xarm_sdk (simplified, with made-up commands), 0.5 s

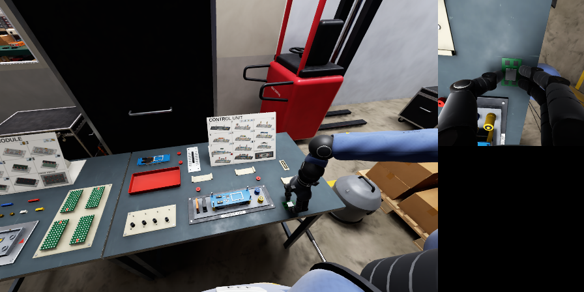R 445 -449 33, 0 0 -100, -100 0 0, 29, tips 0 -27 176, 15 25 178, -15 25 178. Base. Head -12 43. Camera 135 -26 781, 72 -14 -68, -20 -98 -1
arm.set_servo_cartesian([444.9, -448.9, 33.4, -179.9, 0.1, -89.7])
arm.set_gripper_position(163)
arm.move_thumb(0.0, -26.7, 176.1)
arm.move_index(15.2, 24.9, 177.8)
arm.move_middle(-15.2, 25.1, 177.9)
base.move(0.0, 0.0, 0.0)
head.move(-11.5, 42.9)

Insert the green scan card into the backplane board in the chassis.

arm.set_servo_cartesian([445.0, -448.6, 32.9, -179.9, 0.0, -89.7])
arm.set_gripper_position(82)
arm.move_thumb(0.0, -19.3, 176.0)
arm.move_index(15.2, 17.3, 177.8)
arm.move_middle(-15.2, 17.5, 177.9)
head.move(-11.7, 43.0)
